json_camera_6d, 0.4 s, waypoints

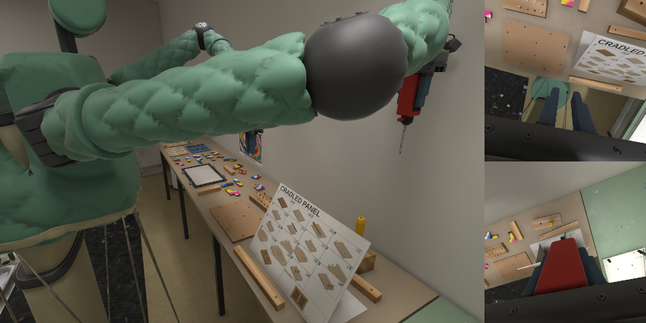R 445 -160 674, 3 93 36, 34 33 -88, 42. L 33 -46 975, 3 93 36, 45 31 -84, 20. Base. Camera 1515, -3 -93 -36
{"right": {"position": [0.445, -0.160, 0.674], "rotation": [0.940, -0.148, 0.307, 0.340, 0.329, -0.881], "gripper": 0.042}, "left": {"position": [0.033, -0.046, 0.975], "rotation": [0.891, -0.189, 0.414, 0.454, 0.305, -0.837], "gripper": 0.020}, "base": [0.000, 0.000, 0.000]}

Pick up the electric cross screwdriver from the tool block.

{"right": {"position": [0.445, -0.161, 0.674], "rotation": [0.940, -0.149, 0.307, 0.340, 0.328, -0.881], "gripper": 0.032}, "left": {"position": [0.032, -0.046, 0.975], "rotation": [0.890, -0.190, 0.414, 0.454, 0.304, -0.837], "gripper": 0.020}, "base": [0.026, -0.023, 0.001]}
